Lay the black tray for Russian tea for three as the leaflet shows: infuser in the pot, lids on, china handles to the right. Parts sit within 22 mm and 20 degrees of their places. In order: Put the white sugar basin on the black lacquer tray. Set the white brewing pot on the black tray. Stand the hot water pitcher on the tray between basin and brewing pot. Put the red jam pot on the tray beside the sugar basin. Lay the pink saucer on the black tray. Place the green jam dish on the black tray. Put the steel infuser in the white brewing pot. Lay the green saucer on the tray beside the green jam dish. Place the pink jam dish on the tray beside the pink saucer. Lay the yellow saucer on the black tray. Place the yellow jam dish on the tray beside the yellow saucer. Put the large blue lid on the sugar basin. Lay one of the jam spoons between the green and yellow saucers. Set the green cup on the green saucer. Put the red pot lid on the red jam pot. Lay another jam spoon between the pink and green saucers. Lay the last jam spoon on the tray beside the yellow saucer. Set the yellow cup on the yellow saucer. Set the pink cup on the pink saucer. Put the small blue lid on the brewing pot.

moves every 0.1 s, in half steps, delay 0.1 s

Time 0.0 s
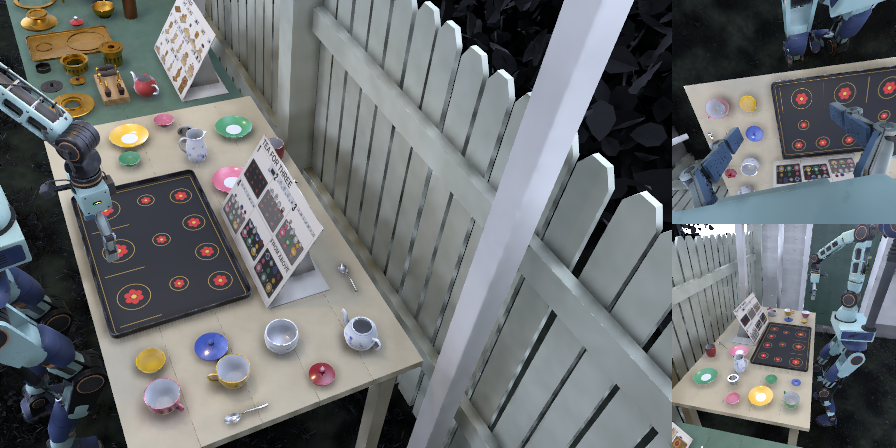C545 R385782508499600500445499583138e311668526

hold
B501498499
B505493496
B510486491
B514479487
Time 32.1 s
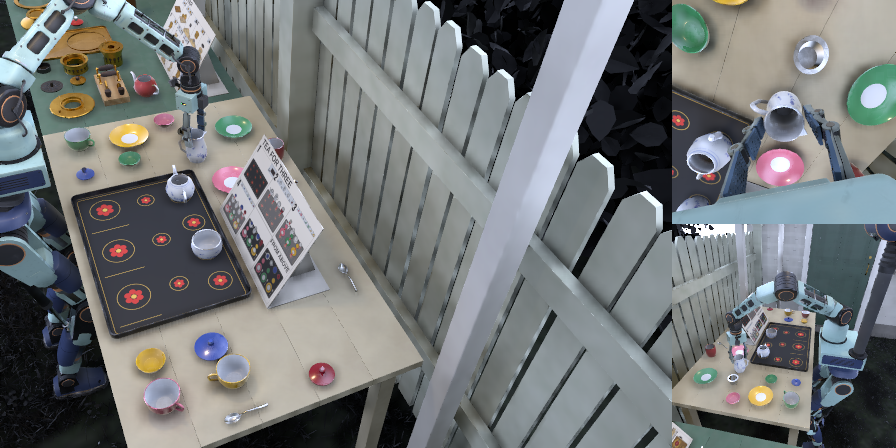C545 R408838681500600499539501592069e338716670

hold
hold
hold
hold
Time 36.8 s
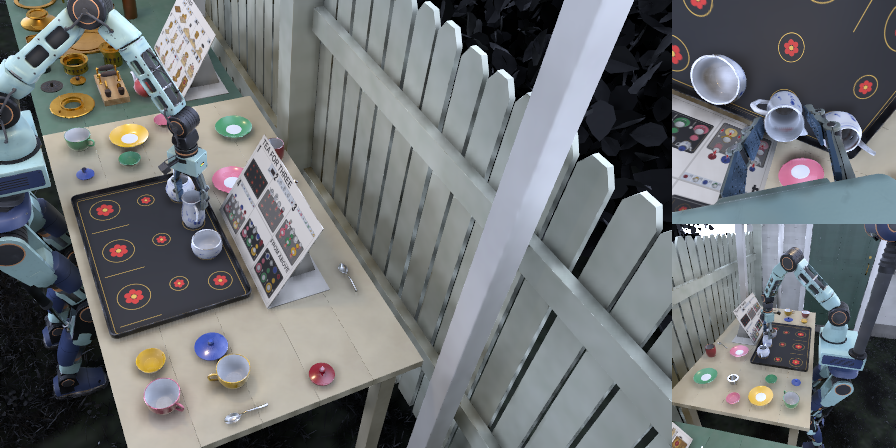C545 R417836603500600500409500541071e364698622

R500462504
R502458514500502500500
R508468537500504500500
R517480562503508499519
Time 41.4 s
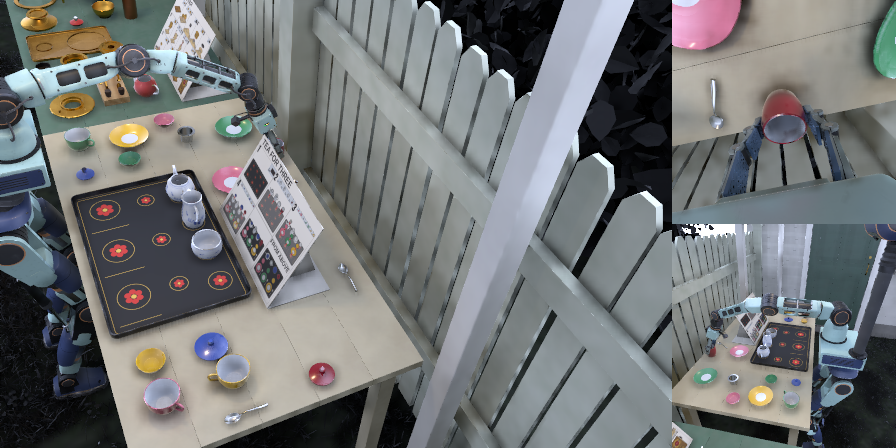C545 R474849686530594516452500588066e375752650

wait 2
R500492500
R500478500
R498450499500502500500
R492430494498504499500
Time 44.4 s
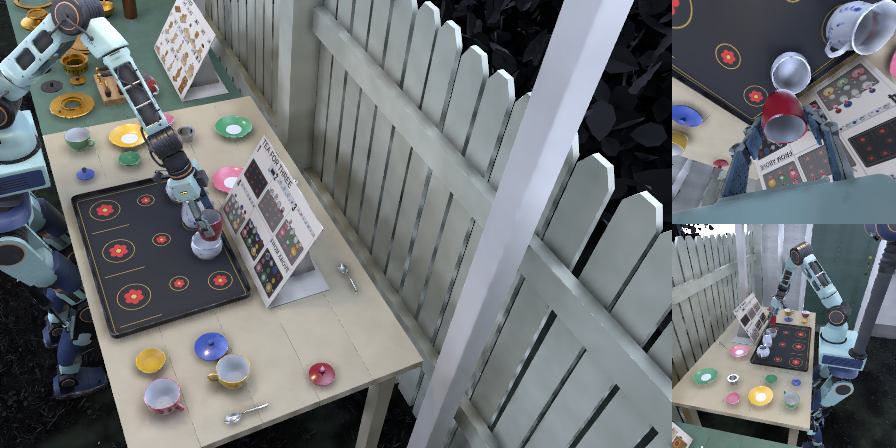C545 R439824561533594500501500600066e368699599

R530564434499508497500
R519558456499506497500
R510542476
R503528488498502499500
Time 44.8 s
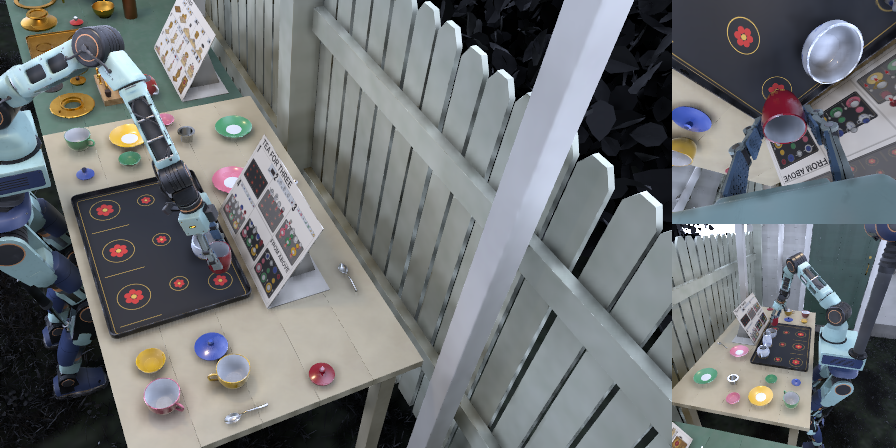C545 R445838548533594498505500600066e376710591

R502512496
hold
hold
hold
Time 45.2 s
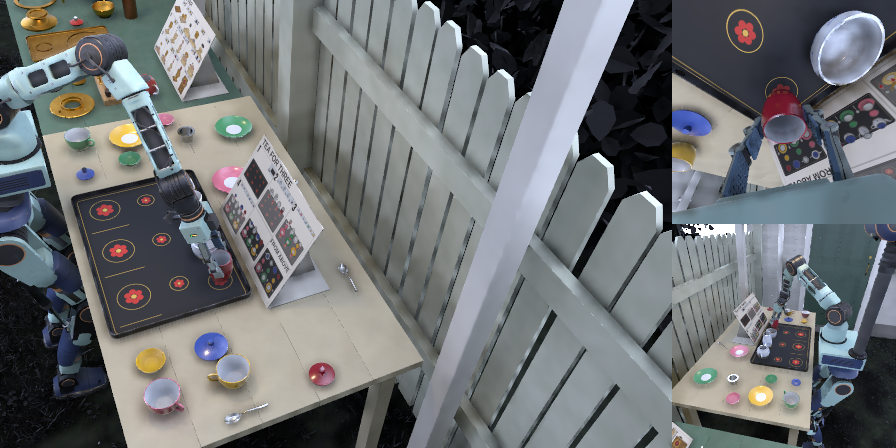C545 R445840546534594497506501600066e376712591

R496508503503500499500
R496518505
R496526503
R499528502
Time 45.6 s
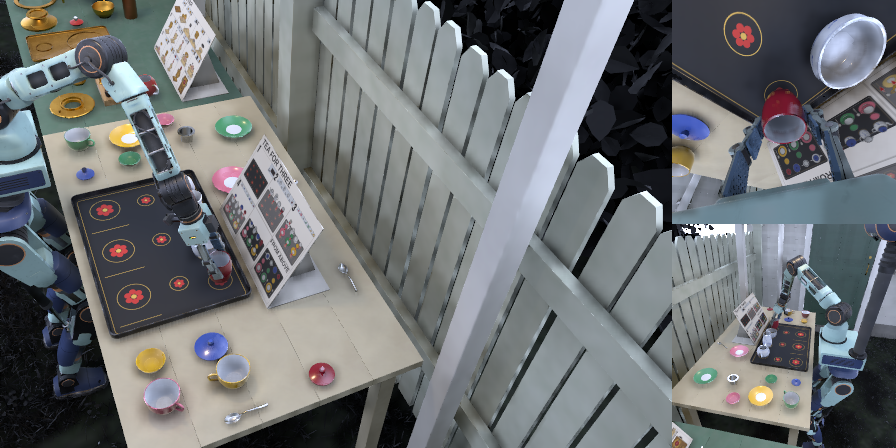C545 R444844547534594498506500600066e377713589

R499522502
R500514500500500500514
hold
hold
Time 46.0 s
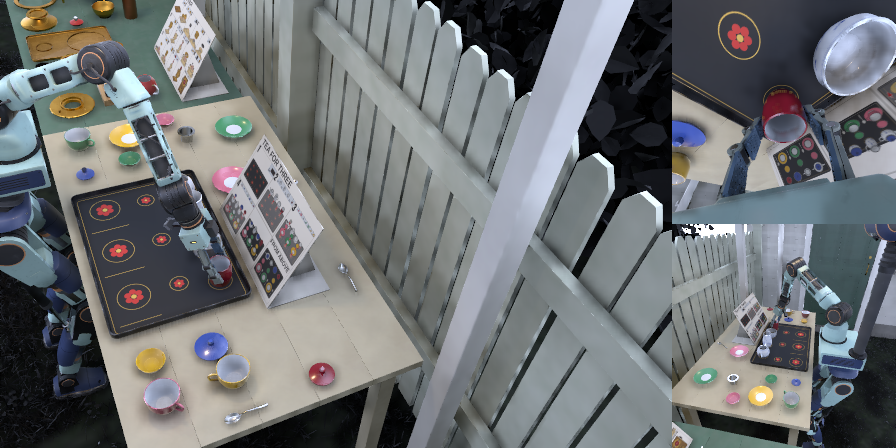C545 R444847547534594498506500600080e378715587

hold
hold
hold
R500490500
R500474500
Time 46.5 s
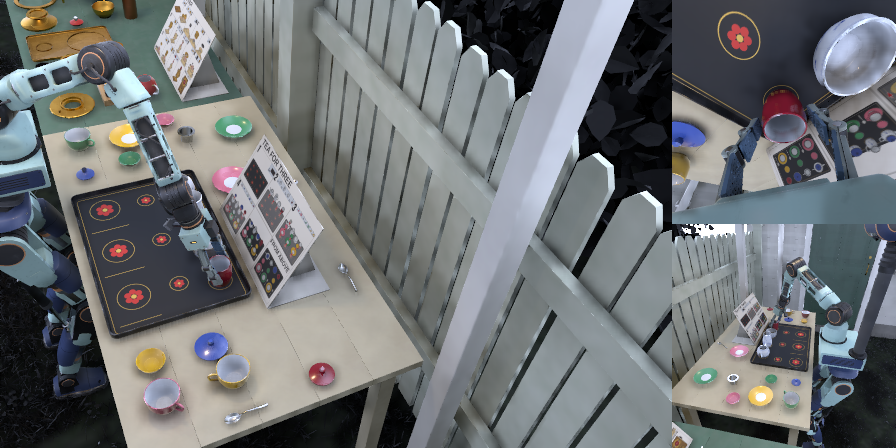C545 R444846547534594498506500600080e378714588

R499450502
R496432505
R489422517500498500500
R481422535500496500540e463444540
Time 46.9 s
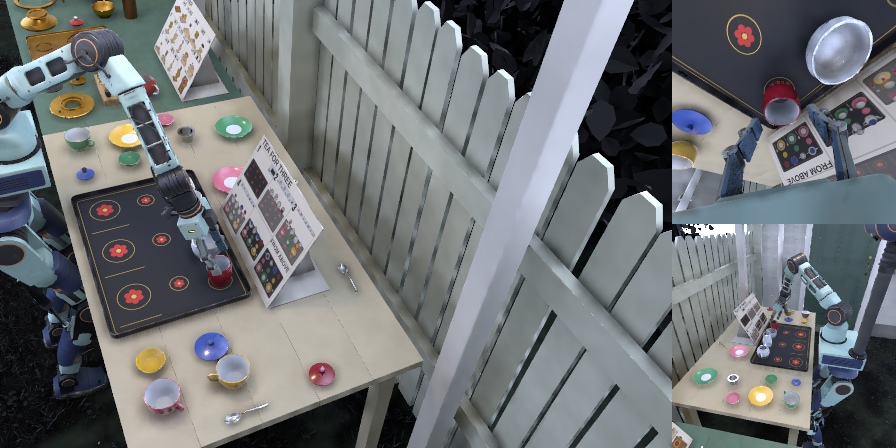C545 R443833549534594498505500600080e373706592

R468434562500494500540e457440548
R457450588500492500540e448440552
R456466610499490502540
R460480623501490503535
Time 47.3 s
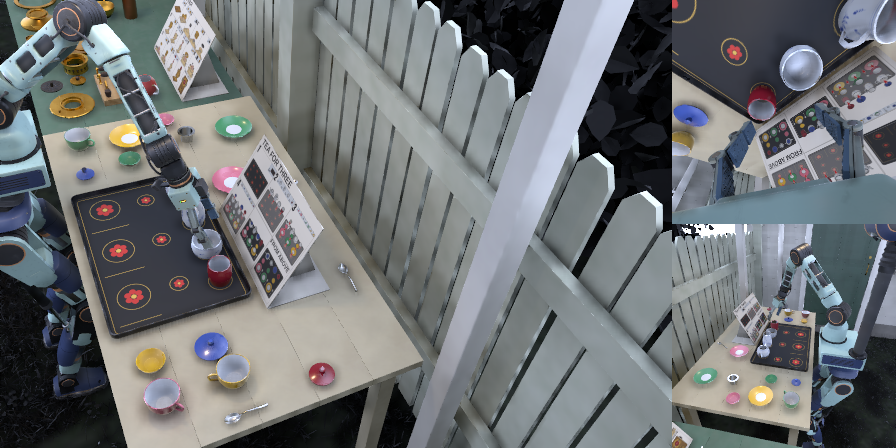C545 R435821566535594500500500600116e361693603

R472490631501490503500
R481496631501488503500
R491498633502488501500
R499500635500488500500
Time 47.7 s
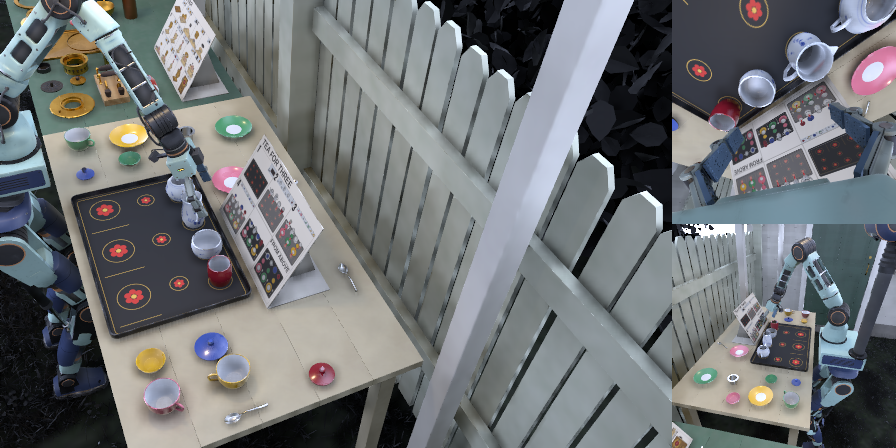C545 R431819595534594503491500600138e353687615

R509502633499486502500e487508573
R517502635502486501500e489516577
R525500632502488501500e491522573
R528500629500488500500e495530571
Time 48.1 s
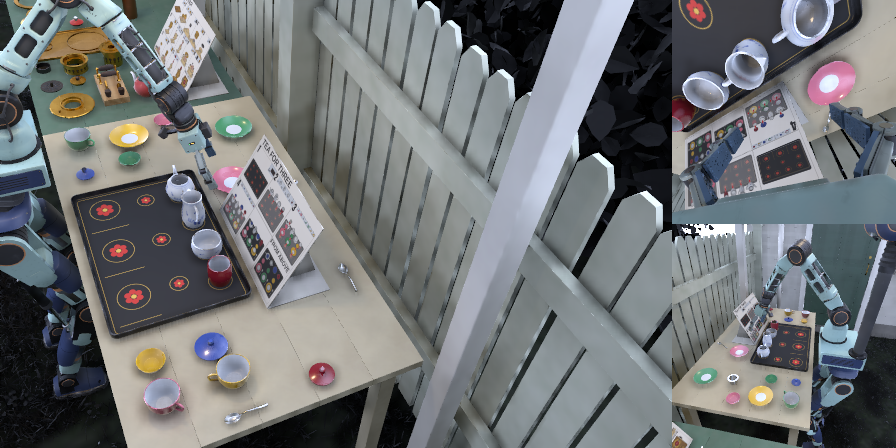C545 R434820623533594506482500598138e351691631

R533506625500488500500e499536566
R532516613500490500500e505540558
R526532588503490499500e517542544
R519552561503492499500e527542527
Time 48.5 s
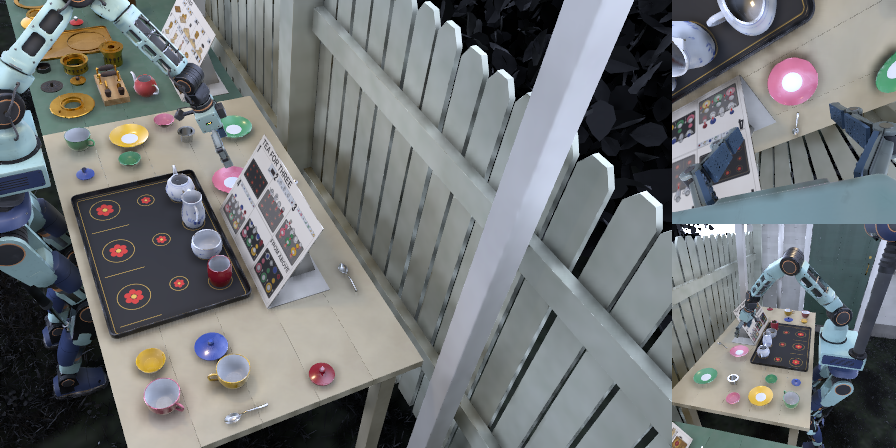C545 R440823647532594508474500597138e352699645

R512578535501494498500
R506598519501492498500
R504596506
R503580499501496498500
